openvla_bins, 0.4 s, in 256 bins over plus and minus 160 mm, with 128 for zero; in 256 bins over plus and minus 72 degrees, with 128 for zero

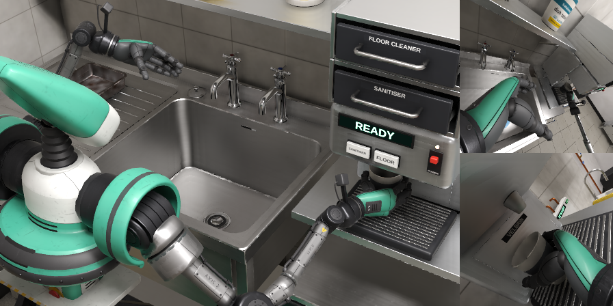R 393 61 1776, 30 -50 81, 95 13 -28, 83, tips 15 -2 124, 21 96 125, 4 96 126, -12 96 122, -27 95 107. L -173 -210 1802, 64 70 -33, -66 28 -69, 96, tips 15 12 123, 21 -106 124, 4 -106 125, -13 -107 122, -28 -104 102. Camera 1181, -5 -81 -59

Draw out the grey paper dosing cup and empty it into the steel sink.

127 130 125 128 128 128 255 128 120 127 128 134 128 128 136 128 128 135 128 128 132 125 128 128 128 128 128 128 255 128 128 128 128 128 128 128 128 128 128 128 128 128 128 128
